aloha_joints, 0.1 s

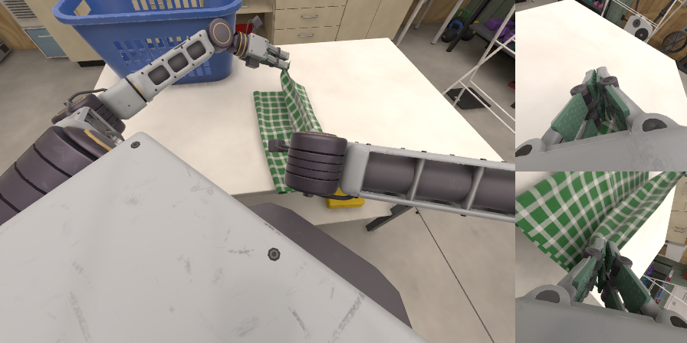R joints 88 12 -93 127 -138 95 22, 405 127 139, 67 20 -72, 74 -3 68, 3. L joints 16 63 -10 97 99 -44 3, 682 400 141, 72 -53 -44, -22 -78 59, 2. Torso joints 280. Camera 80 45 531, 42 32 -85, 61 -79 0
[0.286, 1.101, -0.175, 1.694, 1.725, -0.765, 0.050, 0.02, 1.536, 0.201, -1.627, 2.219, -2.403, 1.658, 0.376, 0.03, 0.280]

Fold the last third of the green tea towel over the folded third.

[0.131, 1.134, -0.076, 1.703, 1.820, -0.741, -0.053, 0.00, 1.574, 0.061, -1.720, 2.171, -2.421, 1.706, 0.465, 0.05, 0.281]
